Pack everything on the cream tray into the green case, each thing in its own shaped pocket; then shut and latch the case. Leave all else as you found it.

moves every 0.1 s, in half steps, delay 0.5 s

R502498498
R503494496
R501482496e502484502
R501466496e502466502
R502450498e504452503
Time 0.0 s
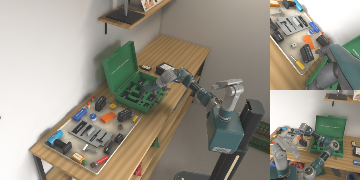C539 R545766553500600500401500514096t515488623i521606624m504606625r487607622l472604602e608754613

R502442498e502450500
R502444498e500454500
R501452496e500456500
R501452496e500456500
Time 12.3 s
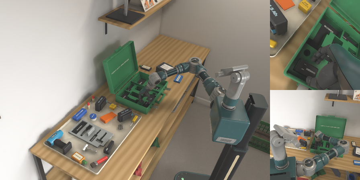C539 R546808594526594480417532545042t515518624i524575626m506575625r490540561l478540555e630739624

R502494498
R500488498
R496472497e502488500
R491458492502502502500e495480497
R476446477505506505500
R459448459507512507500t500498500i500503500m500503500
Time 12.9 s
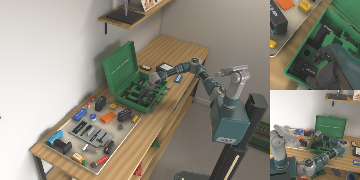C539 R546808594526594480417532545042t515518624i524575626m506575625r490540565l479539559e630739624

R435456438512520513500t500492500i500509500m500509500
R420472422515526515500t500490500i500510500m500510500
R410486412517528518500
R408496412519528518500e387484424
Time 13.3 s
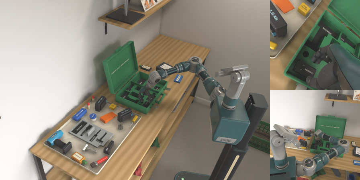C539 R545803594525595480417532545042t515518624i524575626m506575625r490540565l479539559e630737624

R413502415519528516500e389490412
R422504423518524514500e400496408
R443506441514518509500
R464504464509512506500
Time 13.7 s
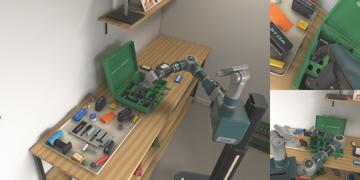C539 R532795583516598485421521558056t515512624i524583626m507583625r490540565l479539559e616732618

R485500485505506505500
hold
hold
R503500496
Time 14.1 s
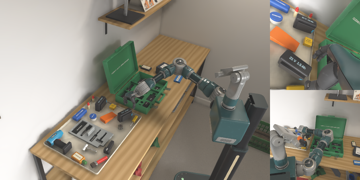C539 R513795566503600496432505574062t515508624i524585626m507585625r490540565l479539559e594730601

hold
R503510496
R502520498
R502536498
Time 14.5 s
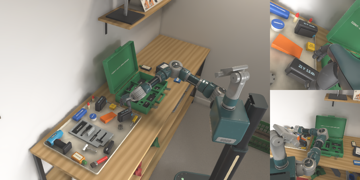C539 R508795562500600501437499577062t515508624i524585626m507585625r490540565l479539559e589730594

R502544498
R502546498
R500540498t500504500i500498500m500497500e495514495
R502530498t500506500i500495500m500495500e495512495
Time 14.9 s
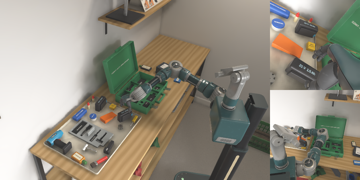C539 R508797562500600500437499577062t515508624i524585626m507585625r490540565l479539559e588731594

R502518498500500500500m500495500e496512497
Rt500505500i500495500m500495500e502508502
Rt500504500i500495500m500495500
Rt500504500i500495500m500495500
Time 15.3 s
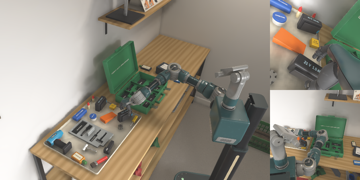C539 R508806562500600500436499577062t515508624i524585626m507585625r490540565l479539559e588735594

Rt500504500i500495500m500495500
Rt500499500i500494500m500495500
Rt499500500i500499500m499500500
Rt500512498i499495499m500496499r500500499l500500499
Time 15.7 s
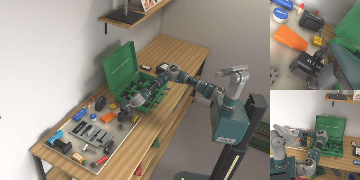C539 R508809562500600500436500577049t515515624i524579626m506579625r490540565l479539559e587737593

Rt502526495i499490498m500491497r500500497l500500497
Rt503533491i498485496m500486495
R500492498r500500497l501500497
R500478498t503532491i498483496m499484495r500500497l501501498
R504448503500504500500l501501498
R508420512500508500500r500500497l500500498
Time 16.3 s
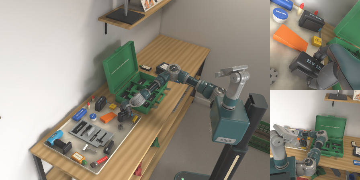C539 R508809562500600500436500577043t515516624i524574626m506574625r490540565l479539559e587737593

R514402531500520498500i499483496l500500498e514454509
R520400551503532496500e515452507
R526420571503544496500r500501498l500501498e518464512
R532446584503550495500e516482513
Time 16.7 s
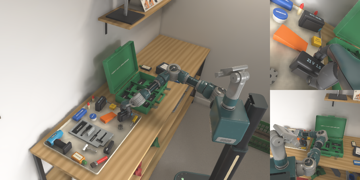C539 R508808562500600500436500577040t515519624i523574625m506574625r490540561l479539556e587736593

R534470593501556494500e512494513
R536484595501558494500r499501499l500501499e510502512
R536496595502558492500e506508509
R536500595502558492500e505508507
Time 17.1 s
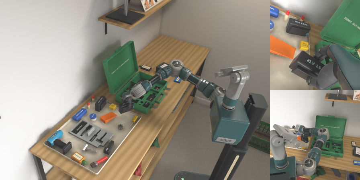C539 R510791568501600501447500585040t515518624i524573625m506573625r490540559l479540553e590728596

R536504595501558494500r500502499
R536506593501556494500
R533512586499552494500
R529516575499546496500
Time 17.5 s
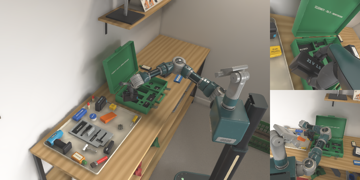C539 R517783587505600501483500599040t515518624i524573625m506573625r490541557l478541552e594725599

R521516549499532496500
R513514525500516498500
R507506507502506500500
R504500501502502500500
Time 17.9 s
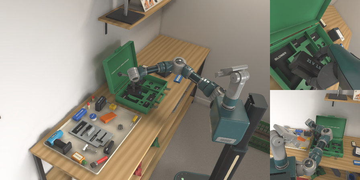C539 R524784607509600498524500597040t515518624i524573625m506573625r490543556l478542551e595728601

R502496498
hold
hold
R503502496
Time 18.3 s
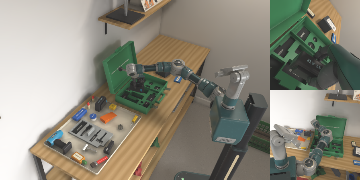C539 R528788619511599494546500589040t515518624i524573625m506573625r490543556l478541551e595732601

R503510495
R503524495
R505532495500500502500
R505534495e498512500
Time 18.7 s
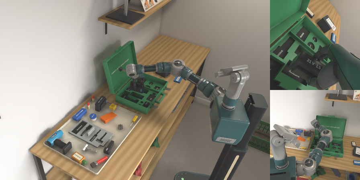C539 R528789619511599495547500588040t515518624i524573625m506573625r490543556l478541551e595732601

R505528495
R501518496
R500512498
R499506504
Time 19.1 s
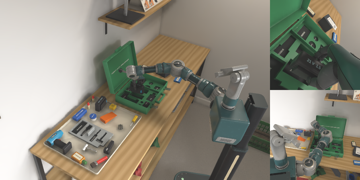C539 R528793619511599495547500588040t515518624i524573625m506573625r490543556l478541551e594733602

R501502506
R503502505502500502500
R504502503
R506506499503500505500
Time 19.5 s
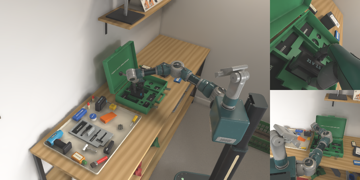C539 R529799619510599494547500588040t515518624i524573625m506573625r490543556l478541551e595736602

R507508497503500507500
R507514495504500509500
R507516493504500509500
R510518492504500509500
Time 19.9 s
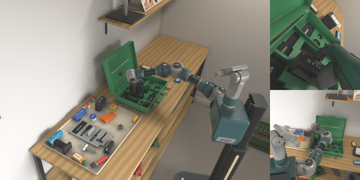C539 R528800620510599495547500588040t515518624i524573625m506573625r490543556l478541551e594737602

R510518492505500507500
R507512493505500505500
R505510495503500505500t502525494i499488498m500489497
Rt501509499i500496499m500496499
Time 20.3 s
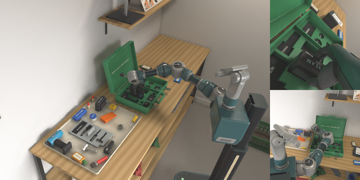C539 R529803620505600497547501588040t515518624i524573625m506573625r490543556l478541551e596737604

Rt500499500i500501500m500501500
Rt500499500i500501500
Rt500499500i500502500m500502500
Rt500498500i500502500m500502500
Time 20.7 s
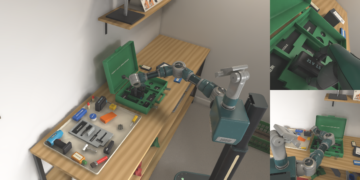C539 R530807619500600500547500588040t515518624i524573625m506573625r490543556l478541551e599739606

Rt500495500i500505500m500505500r500499501l500499501
Rt500494500i500506500m500506500r500499502l500499504
Rt500496500r500498506l500499503
Rt500499500r500499504l501499506
Rm500501500r500498504l501499504
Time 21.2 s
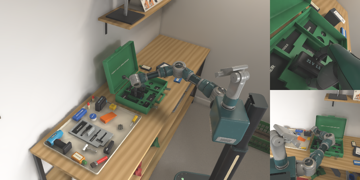C539 R530807619499600500547500588045t515515625i524576626m506576625r490543556l478541551e599739607

Rr500498503l501499504
Rr500499503l500500502
hold
Rr500501502l500500501
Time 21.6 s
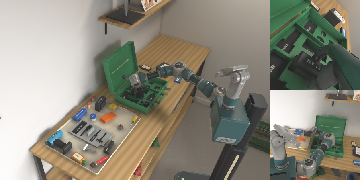C539 R530807619499600500547500588056t515510625i524582625m506582625r490541560l478540554e599739607

hold
R502492498
R501484496
R501464494r500500501
R499446485500498500500e497472495
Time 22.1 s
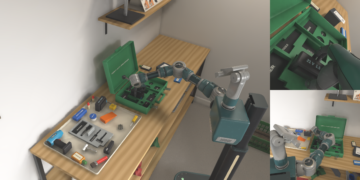C539 R530807619499600500547500588057t515511625i524582625m506582625r490540565l478539559e599739607

R488436461500492500500
R476442428500484500500t500502500i500498500m500497500
R462460394500476498500t500504500i499498500m500498500
R456478375500470500500t501513499i499494500m500494499r500501498l500500498
R454496364500468500500t500501500i500499500m500499500r500501500l501500500e448494442
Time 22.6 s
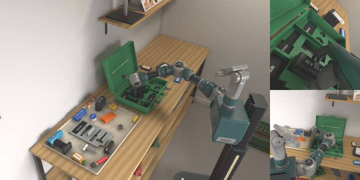C539 R530804618499600500547500588057t515511625i524582625m506582625r490540566l478539560e600738607

R454506364500470500500t500498500e448496434
R454514366500470500500r500500501l500500501e444504425
R454522368500470500500
R455530370500470500500
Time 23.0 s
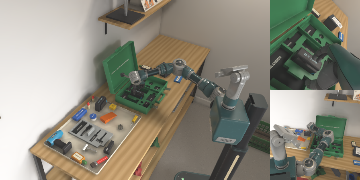C539 R525793606499600500538500593053t515512625i524581625m506580625r490540566l478539560e596732603

R457536371500470500500
R457534373500470502500e460520408
R459530381500472502500
R469520410500478502500
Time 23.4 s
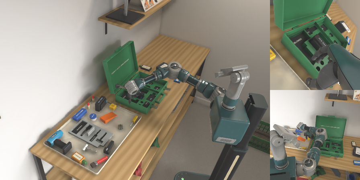C539 R516794578500600500516500599050t515514625i524579625m506579625r490541566l479539560e585731589

R483514443500486500500
R493504476
hold
hold
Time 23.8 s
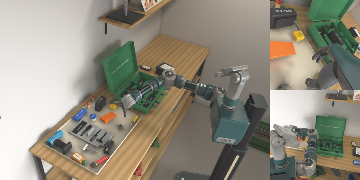C539 R506801552501600500495500600051t515514625i524579625m506579625r490541566l478539560e575736572

hold
R503508496
R503518496
R502534498
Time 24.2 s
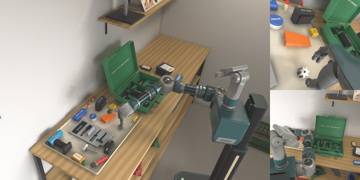C539 R501804538501600500484500599051t515514625i524579625m506579625r490541566l478539560e572739561

R502546500
R504550499
R504544499t500504500i500497500m500497500
R502528498t500506500i500495500m500495500
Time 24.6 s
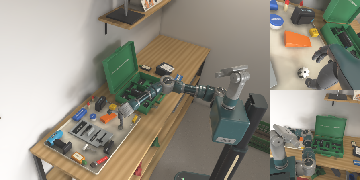C539 R501805538500600500484500599051t515514625i524579625m506579625r490541566l478539560e572739561

R502516498i500495500m500495500
Rt500505500i500495500m500495500
R502502498t500505500i500495500m500495500
Ri500495500m500495500
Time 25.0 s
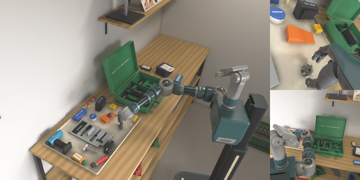C539 R501814538500600500484500599051t515514625i524579625m506579625r490541566l478539560e572744560

Rt500505500i500494500m500495500
Rt500505500i500494500m500495500
Rt500505500i500494500m500495500
Rt499500500i500499500m500495500
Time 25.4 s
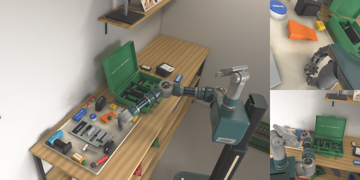C539 R501818538500600500484500599039t515520625i524574626m506574625r490541566l478539560e572747559

Rm500498500
Rt501513497i499493498m500496498r500500499l501500499
Rt502524493i498488497m499492496r500500497l501500497
R502498498t502524493
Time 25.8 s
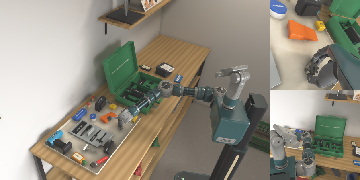C539 R501818538500600500484500599027t515525625i524567626m506567625r490541566l478539560e572747559

R502490498i498488497m500491497r500500497l501500497
R502478500500498502500r500500497l501500497e498482502
R506454509500496502500i498487496
R515434528500490500500t503523493m499490496r500500497l500500498
R531432559500480500500t503525491i498485495m499489495l500500498
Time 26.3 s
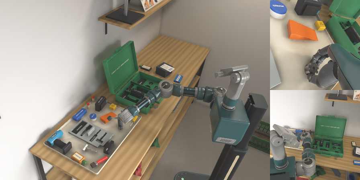C539 R501818538500600500484500599023t515527624i524566626m506564625r490541564l479539558e572747559

R543442588500472500500t503528490i498484495m499488495r499500497l500500498
R551446608500466500500t504529489l500501498e567450632
R554446613500462500500m500488495r500501498e582452629
R556446616502460500500l500501499e595464624
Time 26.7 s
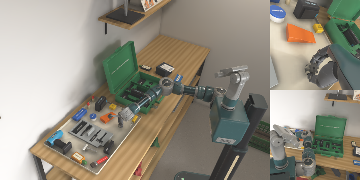C539 R502812540499600500482500598023t515527625i524566626m507564625r491540561l480539555e572743561

R558452616500462498500t503528490i496483494r500501499l500501499e607480616
R557460620500462498500e617488606
R558470624500460500500e627504597
R560480625500458500500r500501499l500501500e633518587
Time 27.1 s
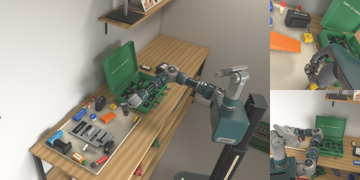C539 R510800559499600500462500592022t515528624i525566626m505564625r490540558l479540552e581733584

R560486627500458500500e631526570
R560494625502458500500e632530556
R560498627502458500500e626536542
R560502627500458500500e610538529
